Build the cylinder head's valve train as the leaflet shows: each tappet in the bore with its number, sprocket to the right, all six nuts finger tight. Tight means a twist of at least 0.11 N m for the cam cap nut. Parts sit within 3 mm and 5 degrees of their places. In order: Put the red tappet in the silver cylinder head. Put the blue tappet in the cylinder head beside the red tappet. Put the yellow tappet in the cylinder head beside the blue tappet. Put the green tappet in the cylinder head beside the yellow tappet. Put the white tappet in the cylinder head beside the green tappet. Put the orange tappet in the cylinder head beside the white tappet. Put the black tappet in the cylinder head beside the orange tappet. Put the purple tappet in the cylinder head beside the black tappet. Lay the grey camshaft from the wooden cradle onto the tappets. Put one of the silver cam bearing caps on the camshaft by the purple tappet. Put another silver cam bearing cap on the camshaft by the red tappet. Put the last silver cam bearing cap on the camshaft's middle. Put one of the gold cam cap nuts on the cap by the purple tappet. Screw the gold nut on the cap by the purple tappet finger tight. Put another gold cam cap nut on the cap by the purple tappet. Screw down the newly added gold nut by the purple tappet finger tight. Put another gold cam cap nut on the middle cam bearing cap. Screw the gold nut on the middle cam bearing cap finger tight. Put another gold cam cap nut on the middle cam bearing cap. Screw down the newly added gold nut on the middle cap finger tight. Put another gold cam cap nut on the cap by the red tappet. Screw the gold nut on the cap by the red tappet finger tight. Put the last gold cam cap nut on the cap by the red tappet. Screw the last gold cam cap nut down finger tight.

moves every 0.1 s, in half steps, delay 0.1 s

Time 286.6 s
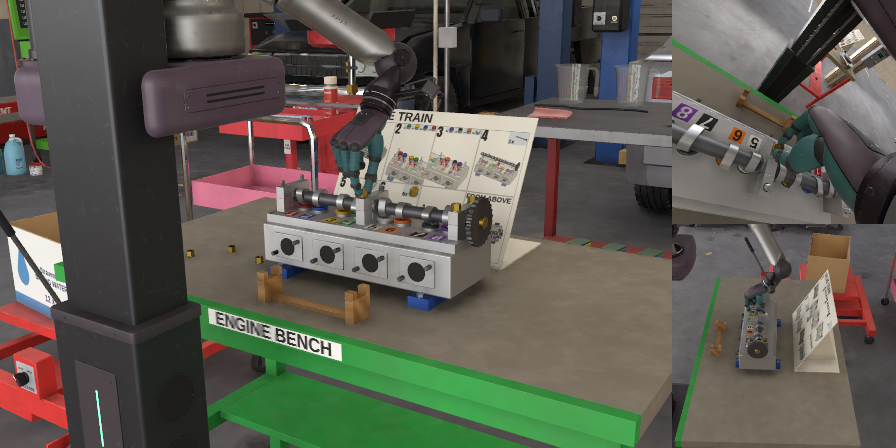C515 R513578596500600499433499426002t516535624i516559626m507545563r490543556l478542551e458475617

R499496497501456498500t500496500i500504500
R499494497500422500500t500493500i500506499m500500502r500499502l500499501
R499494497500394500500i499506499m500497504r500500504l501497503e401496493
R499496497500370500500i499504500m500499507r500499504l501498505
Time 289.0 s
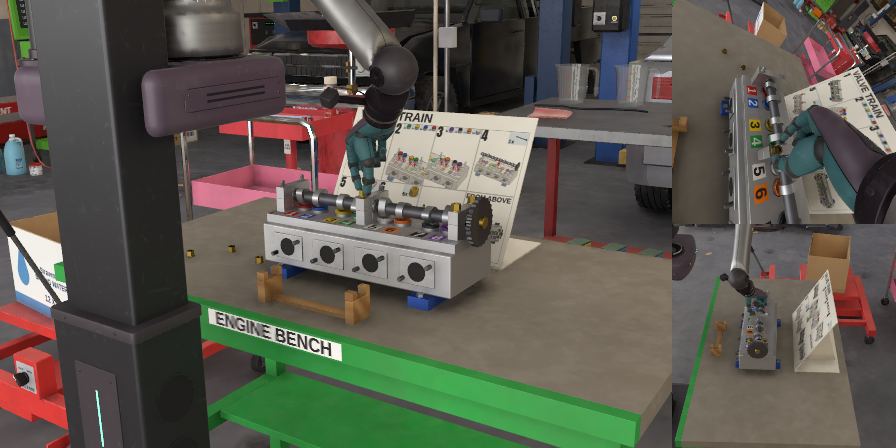C515 R513577597501600500455500589013t515527624i515567626m506544574r490540566l478539559e477465612

R501498494499352502500
R501500494499352502500
R502500496499352502500e441544520
R502502496497352501500
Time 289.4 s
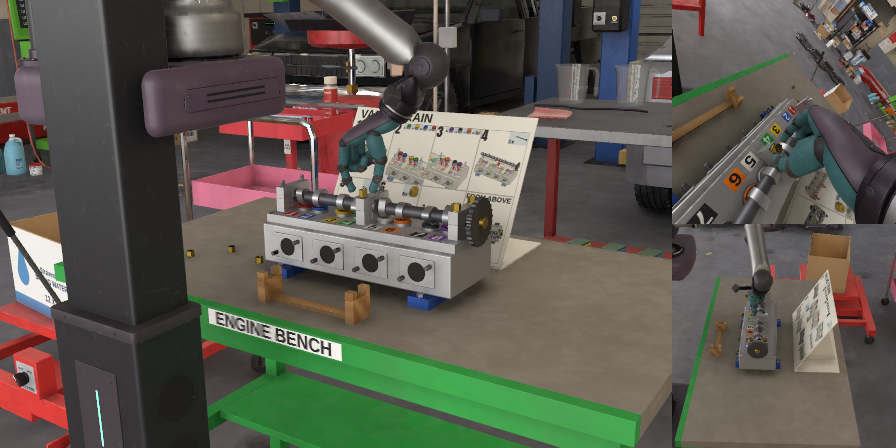C515 R512577596500600501403500526013t515527624i515567626m506544574r490540566l478539559e474473614

R501502498498352499500
R501504498498352499500
R501504498500352500500
R501504498498352499500e371520499
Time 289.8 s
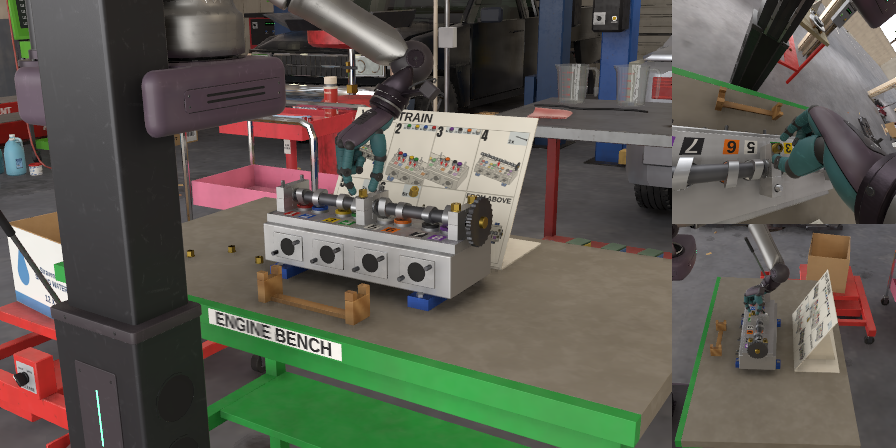C515 R513577596500600500417500445013t515527624i515567626m506544574r490540566l478539559e460478617

R501500498498352499500
R501500498498354499500
R501498498498360499500
R501500498500378500500
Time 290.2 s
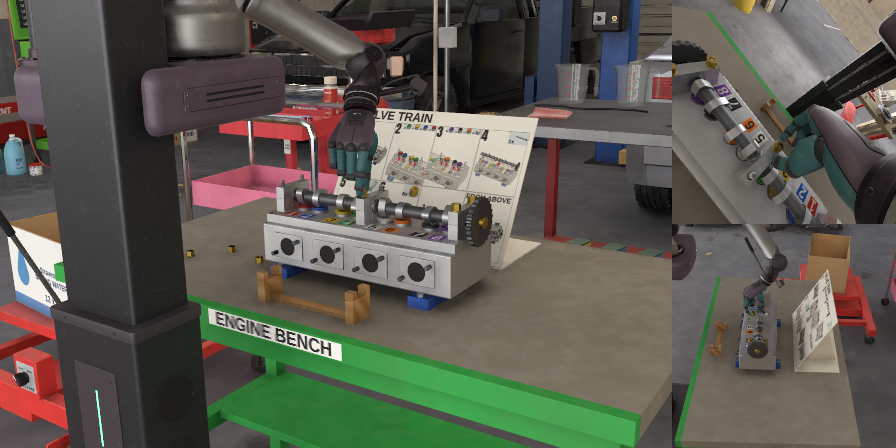C515 R513578596500600500486500401013t515527624i515567626m506544574r490540566l478539559e439480616

R502498496501400498500
R502498496501434498500
hold
hold
